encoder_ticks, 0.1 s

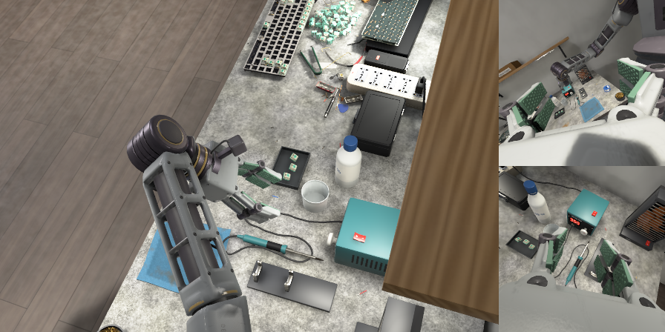R joints 39 51 -43 107 -162 113 103, 584 -431 192, 23 -66 -72, -96 -27 -7, 60. L joints 24 30 -10 113 -60 83 -64, 458 81 396, -22 -97 -7, -95 23 -20, 112. Torso joints 352. Camera 105 -651 1032, 52 26 -81, 34 -94 -9
2492,2625,1564,3270,199,3334,3218,60,2316,2389,1932,3333,1367,2992,1318,112,352

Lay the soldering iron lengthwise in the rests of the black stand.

2558,2586,1458,3163,248,3339,3326,60,2316,2389,1932,3334,1367,2992,1319,112,352
